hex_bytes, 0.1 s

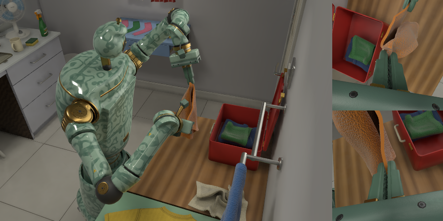R 51 786 919, 38 62 69, 88 -2 -47, 3. L 74 650 1027, 23 93 -29, -92 30 24, 3. Base. Camera 1026, -2 61 79, 100 4 0

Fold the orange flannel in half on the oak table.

7C17F57737FB7307E4FF67E98158357C480081BFEA800800800
